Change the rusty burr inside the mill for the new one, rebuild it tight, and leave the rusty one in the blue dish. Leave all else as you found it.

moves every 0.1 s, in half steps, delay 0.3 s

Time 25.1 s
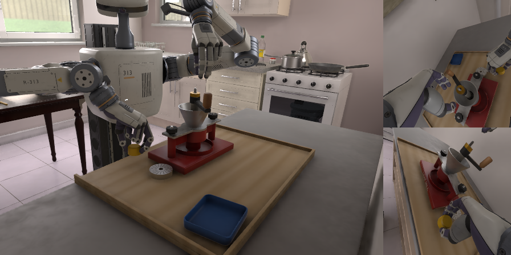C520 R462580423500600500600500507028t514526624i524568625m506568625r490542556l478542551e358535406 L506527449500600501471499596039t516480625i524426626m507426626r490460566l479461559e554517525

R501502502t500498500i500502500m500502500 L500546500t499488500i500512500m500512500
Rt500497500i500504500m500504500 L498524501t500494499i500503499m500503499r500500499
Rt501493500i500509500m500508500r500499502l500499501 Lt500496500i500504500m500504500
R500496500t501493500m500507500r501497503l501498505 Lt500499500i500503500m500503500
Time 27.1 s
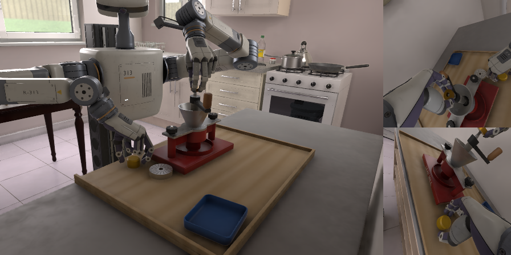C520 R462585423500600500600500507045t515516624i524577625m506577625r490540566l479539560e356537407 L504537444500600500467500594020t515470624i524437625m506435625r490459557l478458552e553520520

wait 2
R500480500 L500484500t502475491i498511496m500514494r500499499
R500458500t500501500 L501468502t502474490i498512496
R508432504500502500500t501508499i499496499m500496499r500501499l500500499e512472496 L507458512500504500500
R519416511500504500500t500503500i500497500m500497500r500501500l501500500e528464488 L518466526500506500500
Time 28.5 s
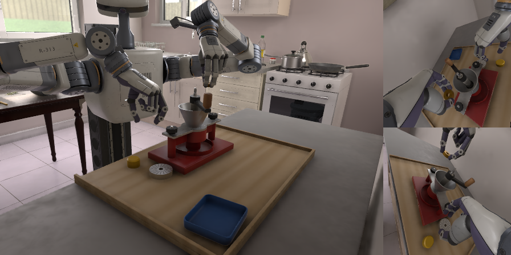C520 R472555428500600499600500502039t515521624i523574625m506574625r490540566l478539560e371523402 L514538461500600500475500597019t515470624i524437625m506435625r490457556l478458551e561526538

R575428540500508500500 L536588555502510499500
R578438540500506500500 L534592549502508499500e496550601
R575464537500506500500 L528598542500508500500e489544598
R567494533500506500500 L523598535501510502500
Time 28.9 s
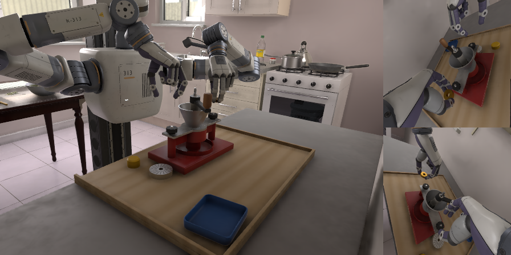C520 R485538435500600499600500497039t515520624i523574625m506574625r490540566l478539560e388510402 L522553473500600500482500598019t515470624i524437625m506435625r490457556l478458551e565539558

R547530524500506500500 L514596524501510502500
R528558513500506500500e526504500 L510586515500510500500
R511564504 L504568505
R503552500 L501546502t501480494i498509497m500511496
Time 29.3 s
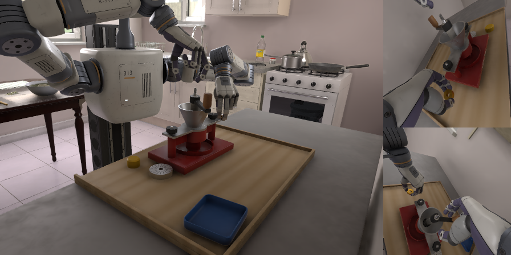C520 R500530443499600499600501493039t515520624i523574625m506574625r490540566l478539560e405501405 L528572482500600501488499599019t515470624i524437625m506435625r490457556l478458551e563548576

R498536501 Lt500493498i499503499m500504499
R499524498t500505500i500495500m500495500 L500506500t500501500i500499500m500499500
R500514500t500511500i500489500m500489500 Lt500503500i500497500m500497500
Ri500489500m500489500 Lt500504500i500495500m500495500
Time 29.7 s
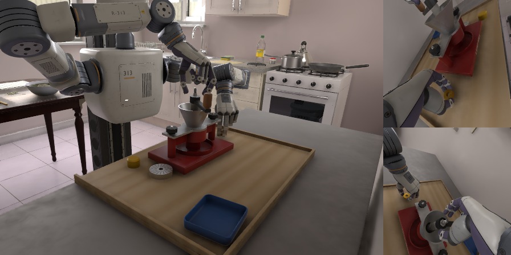C520 R504541445499600499600501490039t515520624i523574625m506574625r490540566l478539560e409502405 L530586484500600501493499600019t515470624i524437625m506435625r490457556l478458551e561554583

R500502500t500503500i500499500m500499500l501500499 L500496500t500509500i500490500m500491500r500500503l501502502
Rt501512497i499496498m500497498r500500498l501501498 L500494500i500492500m500494500r500501504l500501503
Rt502523492i498491497m500492496r500500497l501500497 Lt500505500r500502507l501502506
R500500500499500498500t502526491i498488496m500489495 Lr500501504
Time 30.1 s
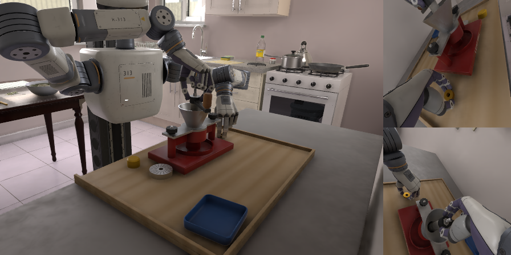C520 R504544445499600499600500490026t515526624i524567626m506567625r490540566l478539560e409504404 L530587484500600501493499600026t515474624i524434625m506431625r490457556l478458551e561554583

R500496503488500494500t502526491i499485496m499487495r500500497l501500497 Lr500499504l500500503
R498490504480500491500t502525491i499485496r500500497 Lr500500502l500500502
R498476504482500494500l501500497 Li500500501r500500502l500500502
R498466501r500500497l500500498
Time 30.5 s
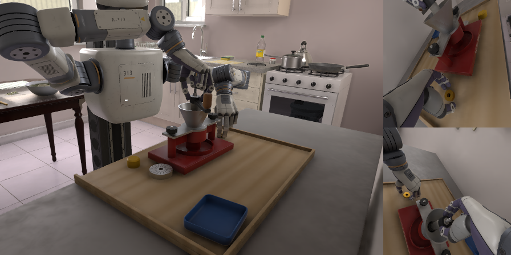C520 R504545445500600499600500490024t516529624i523568625m507567625r490540564l479539557e409504404 L530586484500600501493499600040t515481624i524426625m506425625r490459562l479460557e561554583

R502472499 Lr500501501
R502488499t501517495i498493498m501490497r500501497l500500498 Lr500501501
Rt500516495m501491497l500501498
Rr500501498 Lr500500501
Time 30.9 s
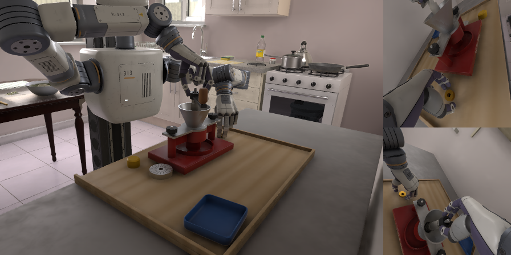C520 R504541445504599489599495490022t516529624i524565625m505567625r490540561l479539554e408501406 L530586484500600501493499600040t515481624i524426626m506425625r490459564l478461559e561554583

Rr499501498l500501499 Lr500500501
hold
hold
R500470500r500502499l500501499e496482508 L500490500
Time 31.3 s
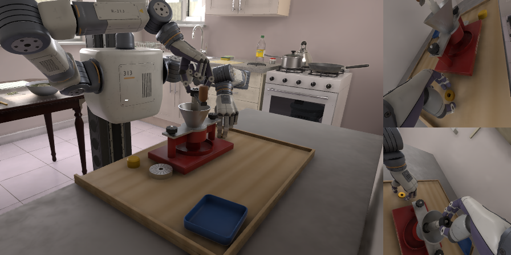C520 R504539445503599489599496490022t516529624i524565625m506567625r490541558l479540552e409500406 L530586484500600501493499600040t515481624i524426626m506425625r490460565l478460559e561554583

R496446498 L499476498t500496501i500503500m500504500
R482452484499498498500t501518495m500489496 L496450495500496500500t501493499i499505499m500504499r500500499
R463486466497498500500 L493426491500492500500t500497500i500503500m500503500r500501500
R442518444497498500500t501521493i499491497m499488495 L487406480500490500500t501491498i499505499m500505499r500500499
